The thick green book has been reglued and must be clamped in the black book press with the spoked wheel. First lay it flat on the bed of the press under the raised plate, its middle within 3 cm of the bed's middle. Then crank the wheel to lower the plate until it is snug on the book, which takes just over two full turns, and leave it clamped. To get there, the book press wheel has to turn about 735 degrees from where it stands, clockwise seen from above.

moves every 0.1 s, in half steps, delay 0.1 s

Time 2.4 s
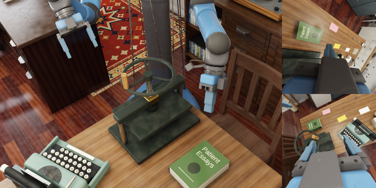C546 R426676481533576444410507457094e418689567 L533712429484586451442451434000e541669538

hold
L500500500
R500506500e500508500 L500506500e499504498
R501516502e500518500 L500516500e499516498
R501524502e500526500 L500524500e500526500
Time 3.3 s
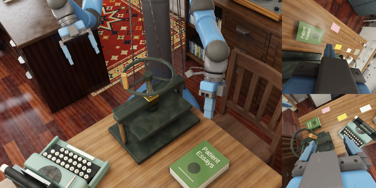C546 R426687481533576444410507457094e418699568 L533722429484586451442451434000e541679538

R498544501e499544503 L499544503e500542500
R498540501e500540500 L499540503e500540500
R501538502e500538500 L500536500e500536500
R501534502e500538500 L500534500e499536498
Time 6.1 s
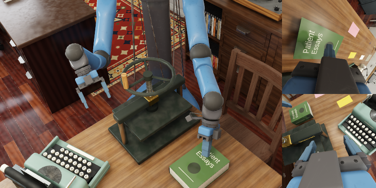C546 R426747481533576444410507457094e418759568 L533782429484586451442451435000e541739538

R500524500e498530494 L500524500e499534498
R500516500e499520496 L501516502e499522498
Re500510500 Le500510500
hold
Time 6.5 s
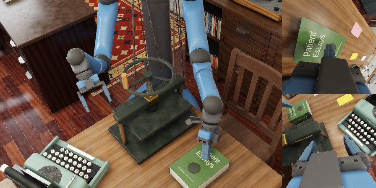C546 R426751480533576444410507457094e418764567 L533786429484586451442451434000e541744538

hold
hold
hold
L497514499
L497528499
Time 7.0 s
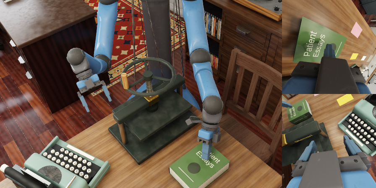C546 R426751481533576444410507457094e418764567 L533787429484586451442451435000e541744538

L497540499
L497548499
L498544501
L501534502502500499500
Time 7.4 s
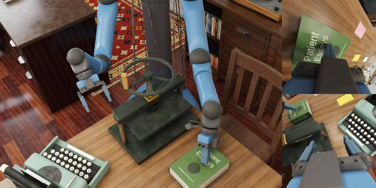C546 R426751481533576444410507457094e418763567 L533794429483585450442451435000e541744538

R501504497 L505538511
L514538524
L526538550
L539538573
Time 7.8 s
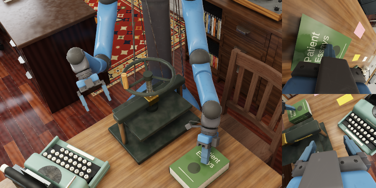C546 R425751481533576444410507457094e418764568 L533794431483584449442449436000e542753542

L550538587
L554538589
L552538586
L548538583
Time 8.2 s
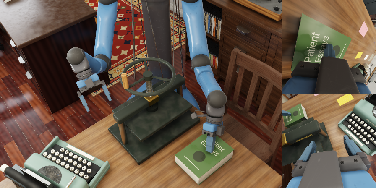C546 R426751481533576444410507457094e418764568 L542794447483584448443449436000e546769555

R499502496 L547538582
L548538583
L549538585
L549538585
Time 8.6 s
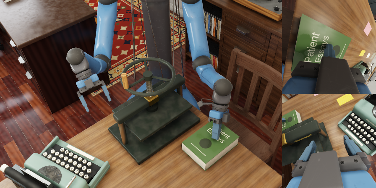C546 R425751481533576444410507457094e418764568 L551794464483584448443448436000e549779567

L548538583
L546536577
L537536559
L525536541
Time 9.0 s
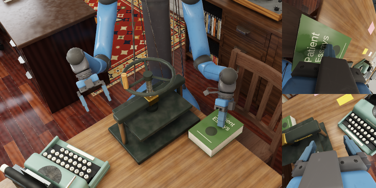C546 R425751481533576444410507457094e418764568 L559794479483584448443448436000e552784577

L514536524
L510536515
hold
hold
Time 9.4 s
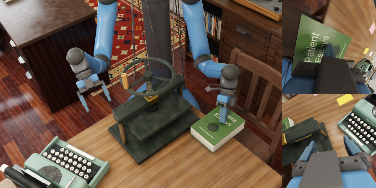C546 R425751481533576444410507457094e418764568 L561794481483584448443448436000e552785578

L507526510
L506510508509500496540
L502476506508500497540
L496442508503502501540
L474432527493506512540
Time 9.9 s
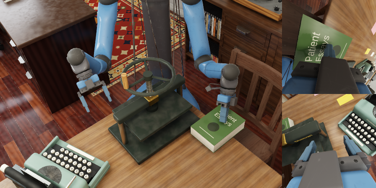C546 R426751480533576444410507457094e418764567 L561790482483585450443451435000e553783575

L452446551486510522540
R498500501 L448466563482512527540
L453482567480512528540
L462500566480512528540
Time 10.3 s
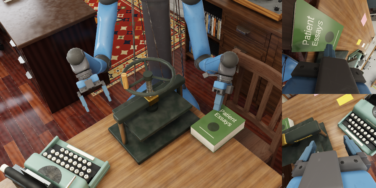C546 R425751481533576444410507457094e418764568 L551780493466575443447435445006e551789586

L470514563478512529540
L477526556478512529540
L483534547478510529540
R498500501 L490542535478510529538
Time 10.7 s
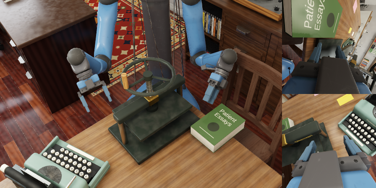C546 R426751481533576444410507457094e418764567 L545784506447556436459417462063e546795606

L495546525479512526500
L501546516479512526500
L506546508480512528500
L507542500480512528500
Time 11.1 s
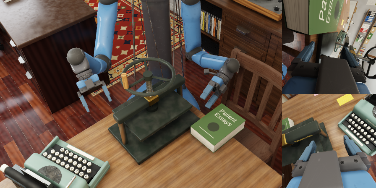C546 R426751481533576444410507457094e418764567 L545794511432532434475405480094e543796615

L508538494482512527500
L507530493482512524500
L507524493486512522500
L506516494491508516500
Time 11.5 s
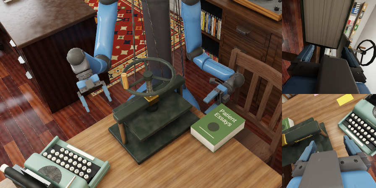C546 R426751481533576444410507457094e418764567 L546801510422508438494400495094e546795610

L504508495494504509500
hold
L502500499
L500500500500500500500
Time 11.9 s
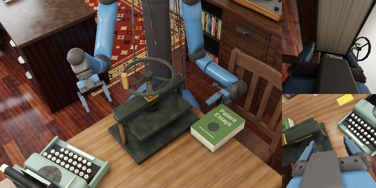C546 R426751481533576444410507457094e418764567 L547803509420500440500400500094e548795608

hold
L502500499
L506500491
L512500482
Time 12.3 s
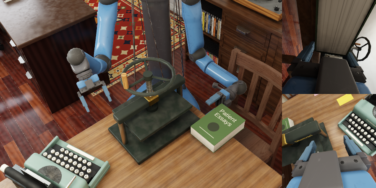C546 R426751481533576444410507457094e418764567 L548803508420500440500400500094e548795608

L522500468
L534500453
L540500445
L544500440
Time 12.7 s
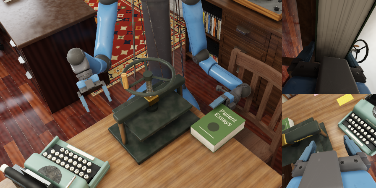C546 R426751481533576444410507457094e418764567 L553803500420500440500400500094e556792598

L544498440
L543498442
L537500451
L530500461
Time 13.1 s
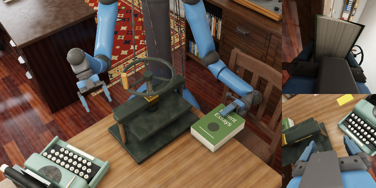C546 R426751481533576444410507457094e418764567 L563803487420500440500400500094e566785584

L520500472
L512498482
L506498491
hold
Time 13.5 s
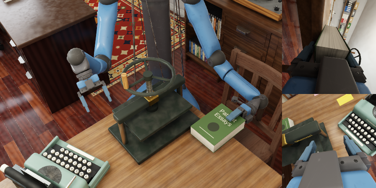C546 R426751481533576444410507457094e418764567 L567803481420500440500400500094e569781579

hold
L501500502500500500460
L501500502500500500460
L500498500500500500460
hold
L500500500500500500460
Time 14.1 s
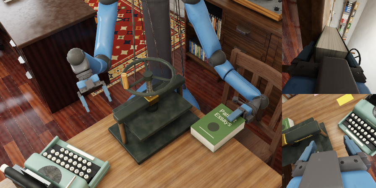C546 R426751481533576444410507457094e418764567 L567803481420500440500400500083e569781579

L500500500500500500460
L500498500500500500460
L500498500500500500490
L500498500500500500490
L500498500500500500490
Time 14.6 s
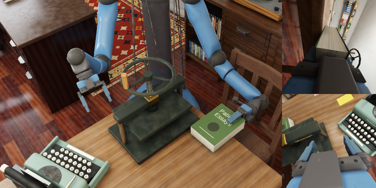C546 R426751481533576444410507457094e418764567 L567803481420500440500400500064e569781579

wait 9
L500486500
L497472499
L485454496498502501500
L465446494
L438450490497504507500
